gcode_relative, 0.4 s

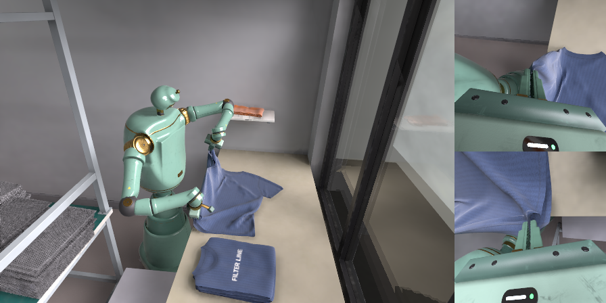R 382 -248 908, -15 41 -90, 18 -89 -43, 4. L 266 218 1055, -44 40 -81, 90 19 -40, 4. Base. Camera 896 -1243 1877, -29 83 -47, 94 33 1

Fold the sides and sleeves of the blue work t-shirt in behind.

T1 G91 G1 X-5.1 Y-2.7 Z-5.0 A0.0 B0.0 C0.0 S5.9
T2 G91 G1 X-20.3 Y-0.9 Z-26.2 A-0.5 B3.0 C0.2 S5.4
